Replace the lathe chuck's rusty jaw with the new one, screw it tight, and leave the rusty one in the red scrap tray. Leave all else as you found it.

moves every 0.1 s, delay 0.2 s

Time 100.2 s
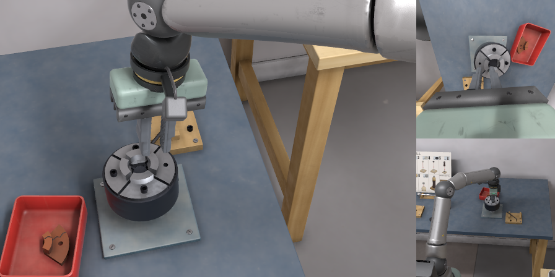C550 R488657380491599493407489464017e571578343

R513519542505456499500
R513524539505457498500
R513530538504459498500
R511532534503466498500
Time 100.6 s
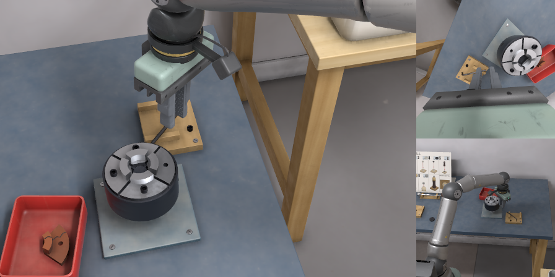C550 R494662398496600497446495416017e571578353

R508531527502475499500
R505527516501483499500
R503518508501490499500
R501510502501495500500
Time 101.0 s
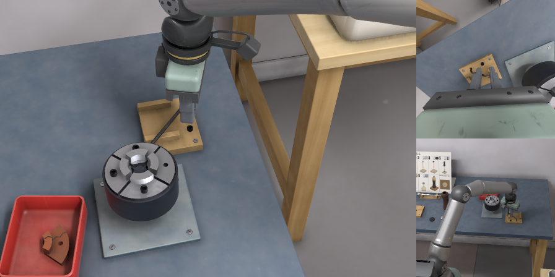C550 R498676412499600499490499401017e568583363

hold
hold
R500500500
hold
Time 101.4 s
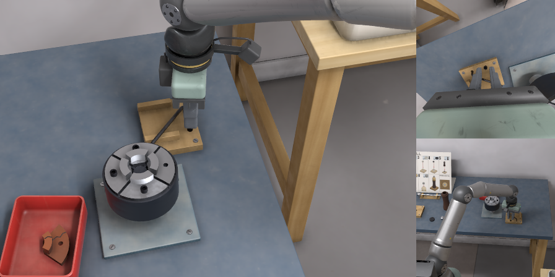C550 R499680413500600500497500400017e566584365

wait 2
R500503500
R500507501500501499500
R500511501
R500512500
R501511500
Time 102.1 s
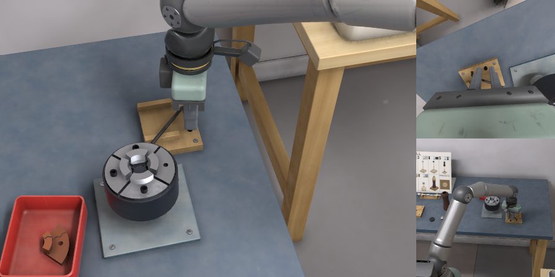C550 R499682413500600500496500400017e566585365

R500508500
hold
hold
R500500500500500500489
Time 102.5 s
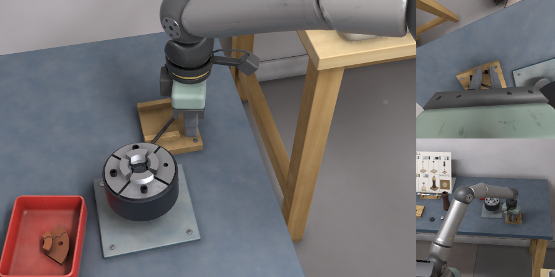C550 R499686413501600500496500400017e564587366

hold
hold
hold
hold
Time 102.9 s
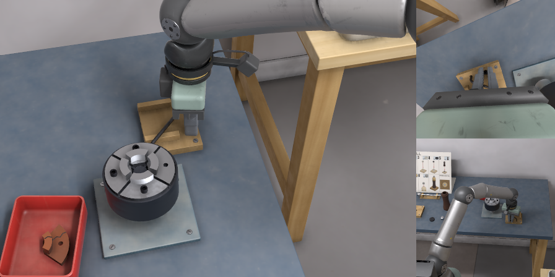C550 R499686413501600500496500400009e564587366

R500500500500500500497
hold
R500500500500500500497
R500500500500500500497
R500500500500500500497
R500496500500500500497
R500492500500500500497
R500489499500500500497
R500487498500499500497
R498481491500498500497e505493491
R496475484500497500497
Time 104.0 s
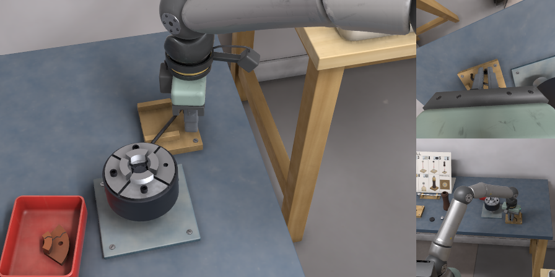C550 R499683413501600500496500400009e565586365

R495470475500495500497
R494468470500494500497
R493467466500493500497
R493468464500492500497
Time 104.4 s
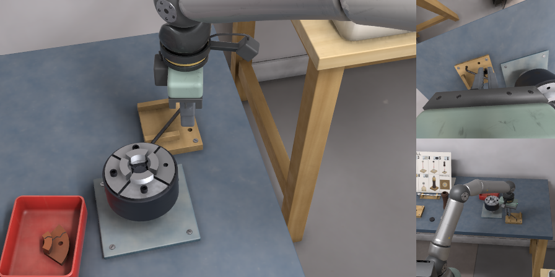C550 R497673406500600500501500400009e568581361

R493471464500491500497
R492475463500492500497
R492485466500493500500
R494495471499494499500
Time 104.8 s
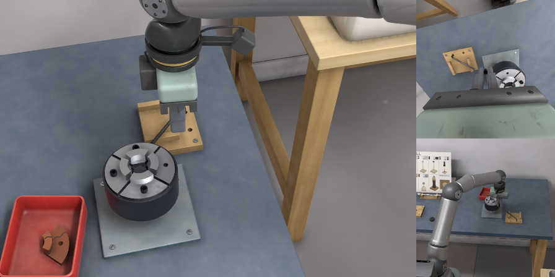C550 R494659390500600500513500401009e573576354

R496503483
R499508494500499500500
R500506499
hold
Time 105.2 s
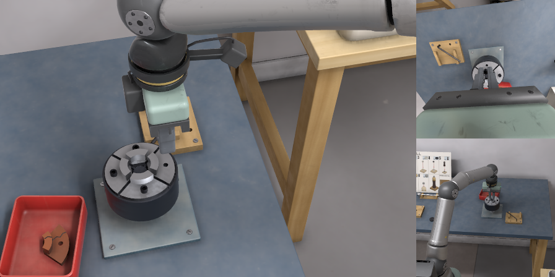C550 R491655378501600500521500402009e574575350

hold
hold
hold
R500505500
R500509500500499501500
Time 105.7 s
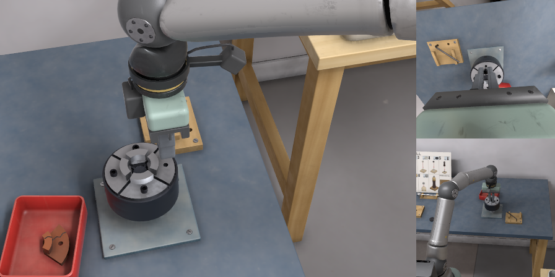C550 R491657378501600500521500402009e574576350

R500510499
R501509499500500500497
R500508500500500500500
R500507500
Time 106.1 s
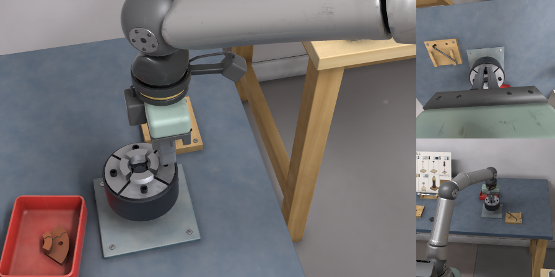C550 R491660378500600500522500403009e574576350

R500505500
R500504500
hold
hold
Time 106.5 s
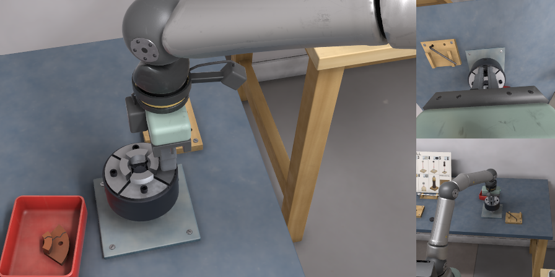C550 R491663378500600500522500403009e573576350

R500500500500500500510
R500500500500500500509
hold
hold
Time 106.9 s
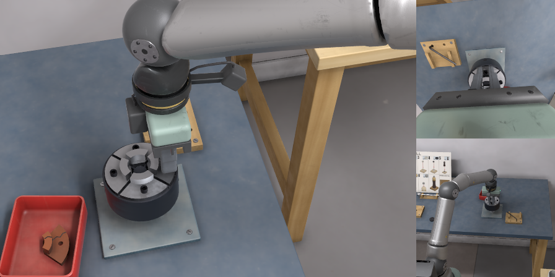C550 R491663378500600500522500403014e573576350

R500499500
R500494500
R500488502500499500500
R501482509500495500500
R501482520500489500500
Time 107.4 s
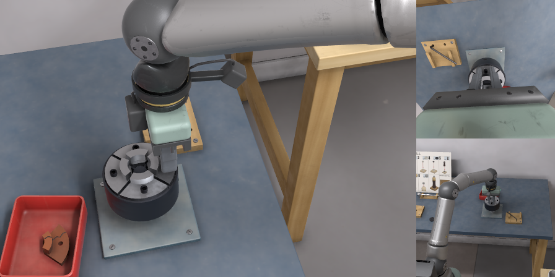C550 R491662378500600500522500403018e573576350

R502491535501482499500
R503504546501476498500
R503514550501473499500
R502519550502473499500
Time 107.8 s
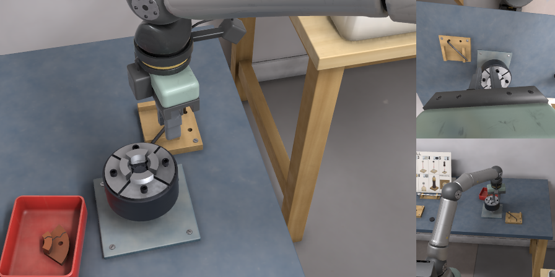C550 R492656390501600501543501410018e574576354

R502524546502475499500
R502528543501478499500e488516522
R503530535501483499500
R502529525501488499500
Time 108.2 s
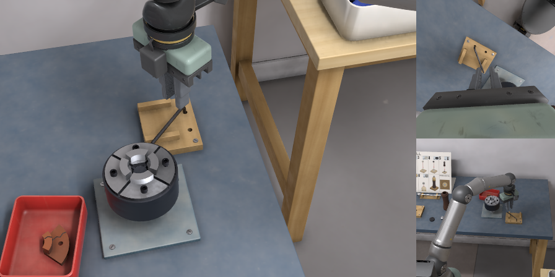C550 R494665411502600503574501433018e570581366

R501522514500493500500
R501514506500496500500
R500506501
hold
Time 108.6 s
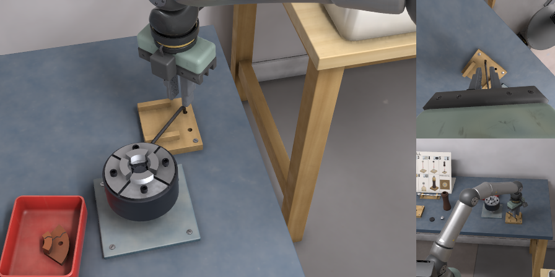C550 R495677420502600504584500446018e566587373

hold
hold
hold
R501504500
R501509500
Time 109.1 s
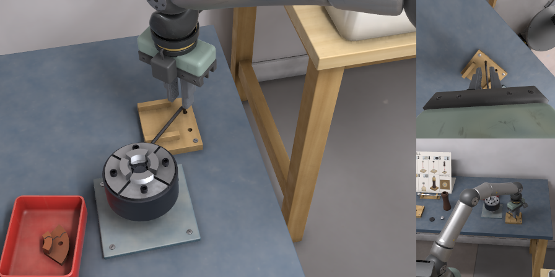C550 R495677420502600504585500447018e565588373

R500513501
R501514501
R501512500
R500508500
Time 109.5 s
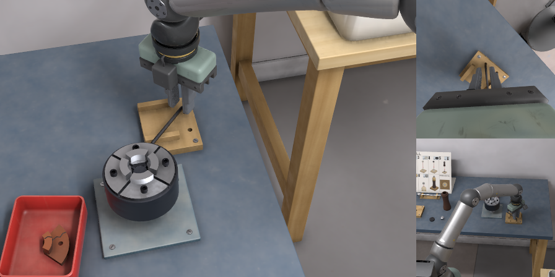C550 R495681421502600504585500447018e565589374

R500504500
hold
hold
R500500500501500500482
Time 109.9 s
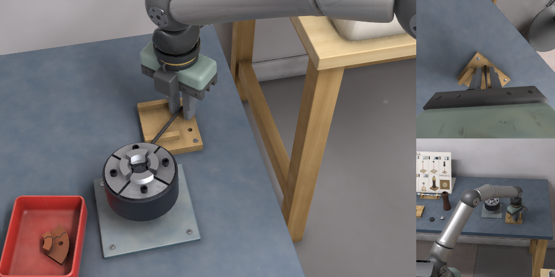C550 R495685421502600504585500447018e564590374

hold
hold
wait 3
R500495500
R500488500
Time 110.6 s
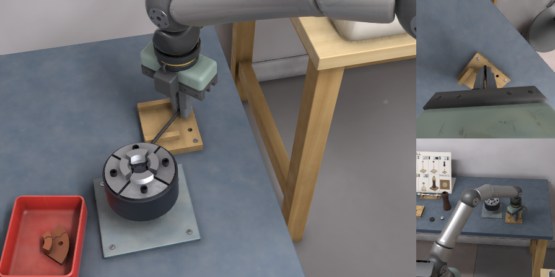C550 R495685421502600505585501447004e564590374

R500482499499498500500
R500477497499494500500
R499467490499488499500
R499459480499480499500
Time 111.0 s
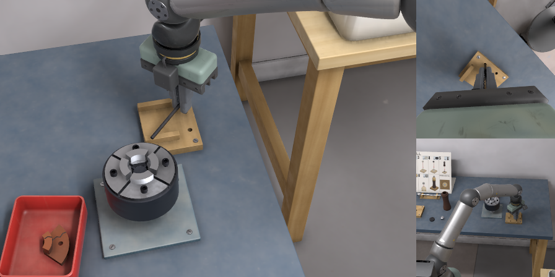C550 R495680420502600504585500448004e565588374

R498459469499470499500
R498464462498463499500
R498471459498458500500
R499476459498455500500
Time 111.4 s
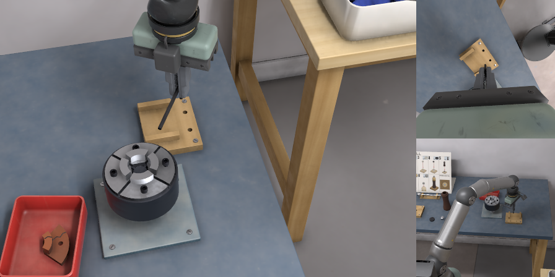C550 R494664412502600504597499476004e571581370

R498481459498454500500
R497485459498454500500
R498491459498457500500
R499496462499463500500
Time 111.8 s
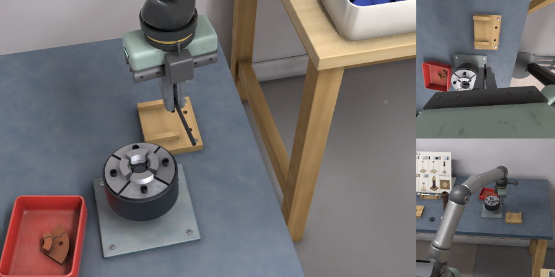C550 R493653394500600502590499543004e578575366

R499503474499474500500
R499506486499484500500
R499505495499493500500
R500502499
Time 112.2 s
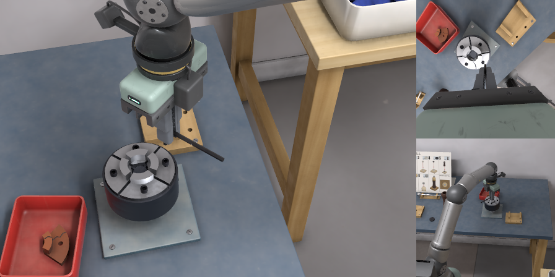C550 R492651378500600500554500584004e580573364

hold
hold
hold
R500505500501500500500
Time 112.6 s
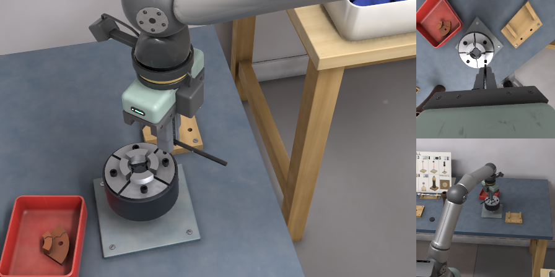C550 R492652377500600499549501587004e580573364

R500510501e496502495
R499511501501500499500e496503496
R499509500
R500507501
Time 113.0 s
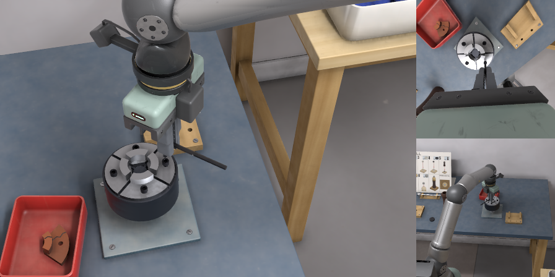C550 R492654377500600500549500587004e579573363

R500505500500502500500
R500503500500514500500
R499502499500528500500
R498500499501542500500
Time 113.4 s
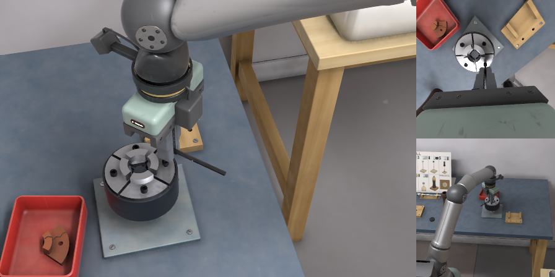C550 R492657377501600501550499587004e578574363

R498500499501551500500
R497500499500554500500
R497500500500555501500
R497500501500555500500
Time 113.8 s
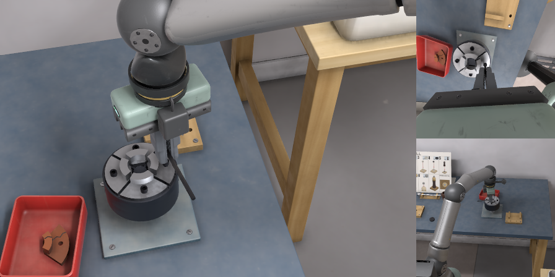C550 R491658376501600500594499534004e576574360

R497500501500555500500
R498500502500555500500
R498500502501555500500
R498500502501556500500
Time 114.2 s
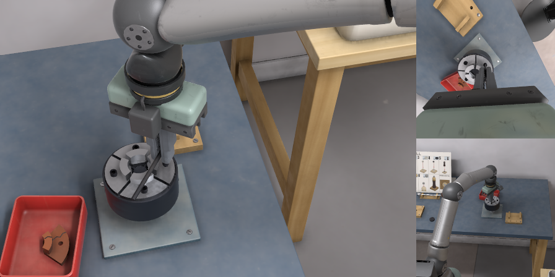C550 R490658376501600499592499462004e575575356

R499500503500556500500
R500500503500555500500e496503487
R500500503500555500500
R501500503500555500500
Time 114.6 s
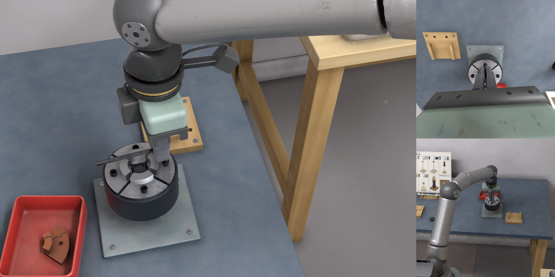C550 R489658377500600499531499405004e573576351

R501500503500555500500
R502500502500555499500
R502500502500555500500
R502500501500555500500
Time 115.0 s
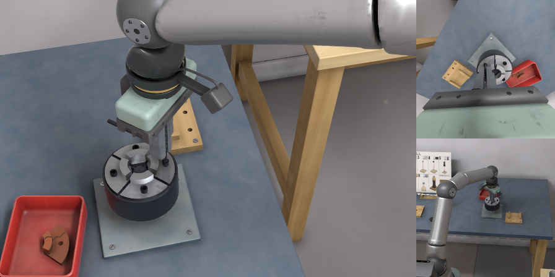C550 R490658379499600499441499419004e572577346

R502500501500555500500e496505484
R503500500500555500500
R503500500500555500500
R503500499500555500500
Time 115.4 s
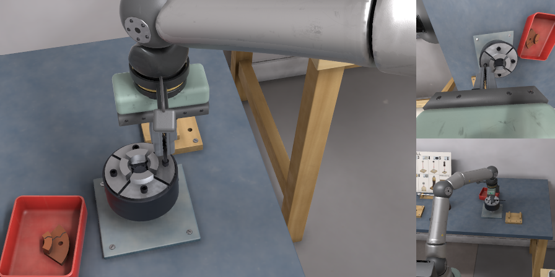C550 R491658379499600500400499491004e570579340

R502500499500554500500
R502500499500546500500
R501500499500536501500
R500500499500524501500
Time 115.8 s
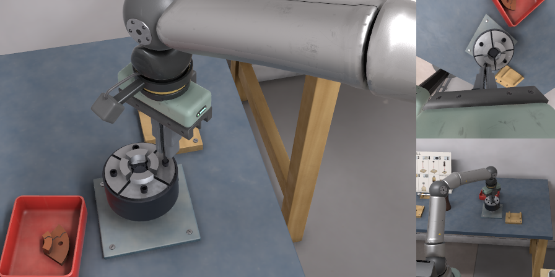C550 R492658379499600501426499567004e569581334

R500500500500514500500e497505493
R500500500500507500500
hold
hold
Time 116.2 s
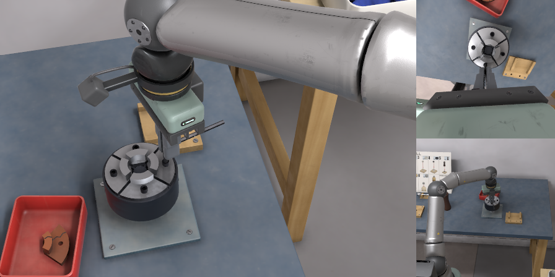C550 R492658379499600501451499587004e568583330

R500497500
R500495500500497500500
R499495500500485500500
R499498501500472500500
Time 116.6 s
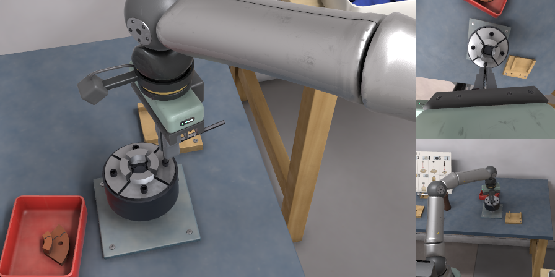C550 R492657378499600501451498587004e568583330

R499500502500459500500
R498500502500449500500
R497500501500445500500
R497499500500445500500
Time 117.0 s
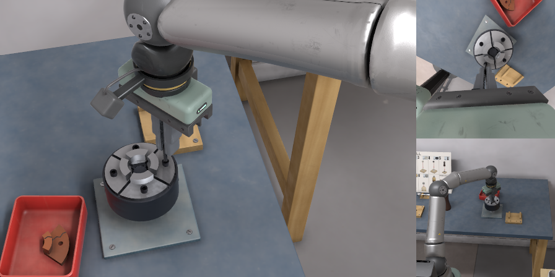C550 R492656379499600501421498561004e569581333

R497500500500445500500
R498500499500445500500
R498500499500445500500
R498500498500444500500
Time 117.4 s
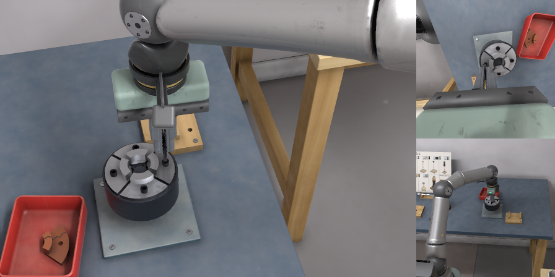C550 R490656379498600500402498481004e571578340

R498500498500444500500e502498509
R499500497500445500500
R499500497501445500500
R500500498501444500500
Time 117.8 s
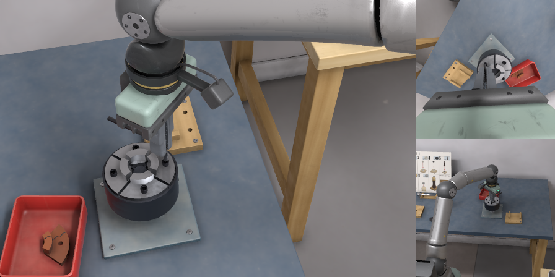C550 R490656378499600499450498414004e572577346

R501500497500444500500
R501500497500444500500
R502500498500445500500
R502500498500445500500
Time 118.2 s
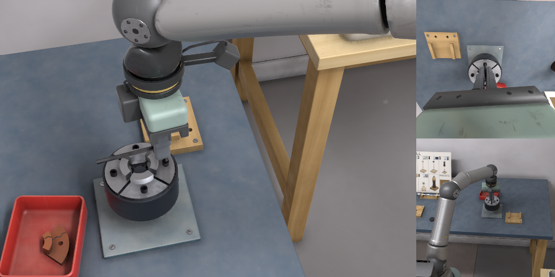C550 R490656377500600499542499409004e573576351

R502500499500444500500
R503500499500444500500
R503500500500445500500
R503500501500445500500
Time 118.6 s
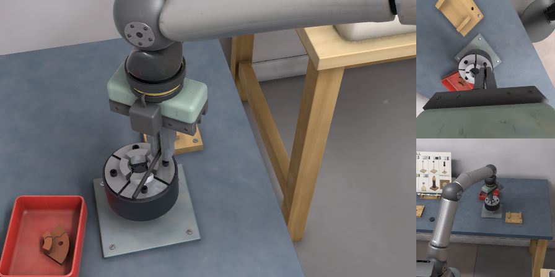C550 R490656376501600499593499462004e575575356

R503500501500444500500e504498507
R502500501500446500500
R501500501500454500500
R501500502500464500500
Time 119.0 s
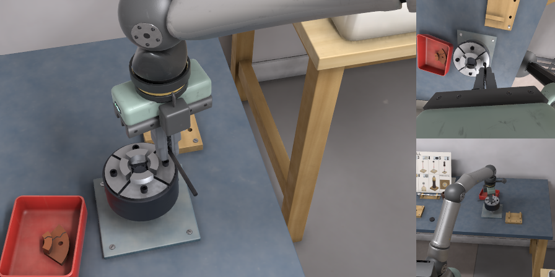C550 R492656377501600500584499554004e577574360

R501500501500477500500
R500500500500488500500
R500501500500495500500
hold
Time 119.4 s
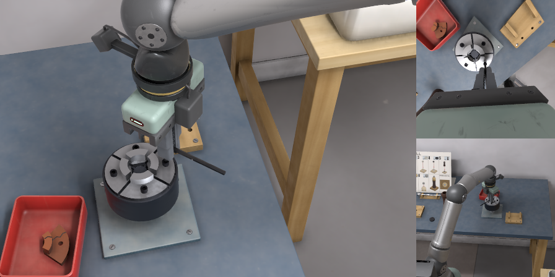C550 R492656377501600501550499587004e578574363

R500501500
R500500500500500500500
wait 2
R500502500
R500504500
R500504501
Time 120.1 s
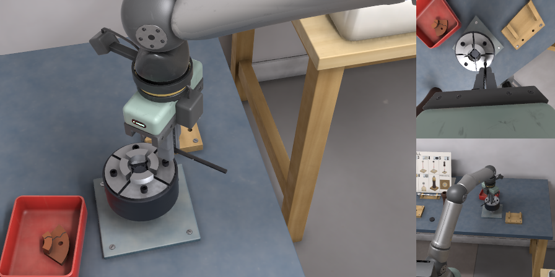C550 R492657377501600501547499588004e578574363

hold
hold
R500500500501514500500
R499500499501530500500
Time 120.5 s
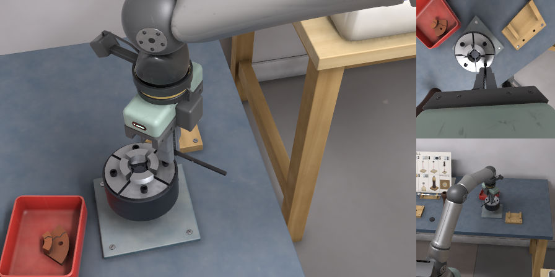C550 R492658377500600501547499588004e578574363

R499500499500542500500
R498500499500551500500
R498500499500555500500
R498500500500555500500
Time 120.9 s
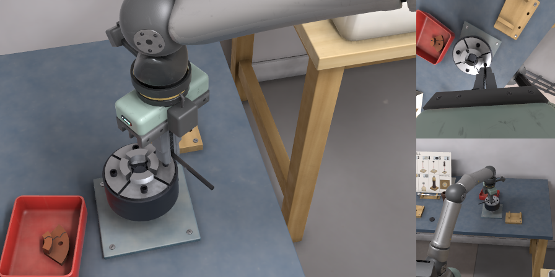C550 R492658377501600501572499569004e577574361

R498500500500555500500
R498500501500556499500
R498500501500556499500
R498500502500555500500
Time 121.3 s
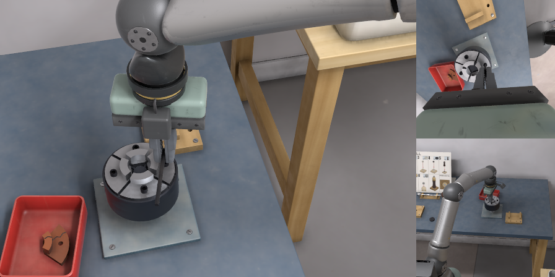C550 R491658376500600499599500483004e575575357

R499500502500555500500e496503486
R499500502500555500500
R500500502500555499500
R500500503500556499500
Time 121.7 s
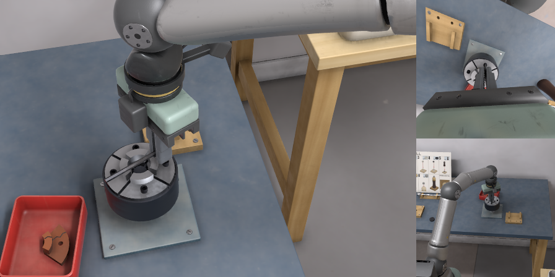C550 R490658377499600498552499415004e573576352

R501500503500556500500
R502500502500555500500
R502500502500555500500
R502500502500555499500
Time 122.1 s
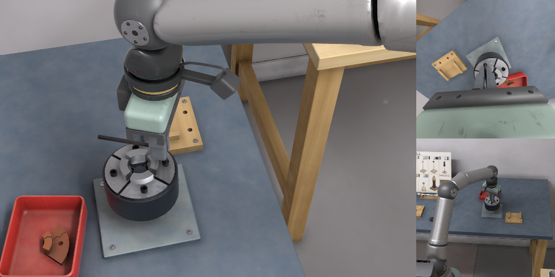C550 R489658378499600499469499405004e572577347

R503500501500555500500
R503500501500556500500e497504484
R503500500499556500500
R503500500499555500500
